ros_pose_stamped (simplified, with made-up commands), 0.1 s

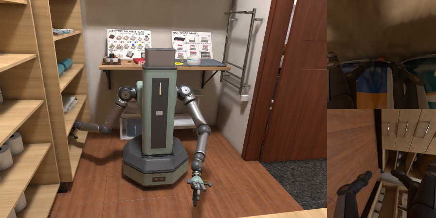R -695 -150 295, -92 25 -30, -32 -6 94, 44, tips 0 -31 145, 23 102 129, 0 30 147, -23 102 129. L 328 833 154, 21 61 -76, -94 34 1, 36, tips 0 27 145, 23 -101 131, 0 -26 147, -23 -103 129. Base. Camera -1622 207 1220, 92 -15 -37, -15 -99 4
right_pose: {position: {x: -0.6945, y: -0.1503, z: 0.2952}, orientation: {x: 0.533, y: -0.604, z: -0.497, w: 0.324}}
right_gripper: {position: 0.0435}
right_thumb: {thumb_x: 0.0000, thumb_y: -0.0315, thumb_z: 0.1451}
right_index: {index_x: 0.0230, index_y: 0.1024, index_z: 0.1295}
right_middle: {middle_x: 0.0000, middle_y: 0.0298, middle_z: 0.1468}
right_ring: {ring_x: -0.0230, ring_y: 0.1024, ring_z: 0.1290}
left_pose: {position: {x: 0.3280, y: 0.8327, z: 0.1538}, orientation: {x: -0.539, y: 0.768, z: 0.202, w: 0.280}}
left_gripper: {position: 0.0358}
left_thumb: {thumb_x: 0.0000, thumb_y: 0.0275, thumb_z: 0.1450}
left_index: {index_x: 0.0230, index_y: -0.1008, index_z: 0.1309}
left_middle: {middle_x: 0.0000, middle_y: -0.0260, middle_z: 0.1470}
left_ring: {ring_x: -0.0230, ring_y: -0.1028, ring_z: 0.1289}
base: {forward: 0.0000, left: 0.0000, turn_left: 0.000}

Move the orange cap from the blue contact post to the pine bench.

right_pose: {position: {x: -0.6944, y: -0.1504, z: 0.2950}, orientation: {x: 0.533, y: -0.604, z: -0.497, w: 0.324}}
right_gripper: {position: 0.0441}
right_thumb: {thumb_x: 0.0000, thumb_y: -0.0324, thumb_z: 0.1447}
right_index: {index_x: 0.0230, index_y: 0.1023, index_z: 0.1295}
right_middle: {middle_x: 0.0000, middle_y: 0.0296, middle_z: 0.1462}
right_ring: {ring_x: -0.0230, ring_y: 0.1019, ring_z: 0.1295}
left_pose: {position: {x: 0.3290, y: 0.8353, z: 0.1523}, orientation: {x: -0.538, y: 0.769, z: 0.199, w: 0.282}}
left_thumb: {thumb_x: 0.0000, thumb_y: 0.0271, thumb_z: 0.1450}
left_index: {index_x: 0.0230, index_y: -0.1031, index_z: 0.1293}
left_middle: {middle_x: 0.0000, middle_y: -0.0256, middle_z: 0.1469}
left_ring: {ring_x: -0.0230, ring_y: -0.1022, ring_z: 0.1290}
base: {forward: 0.0000, left: 0.0001, turn_left: 0.000}
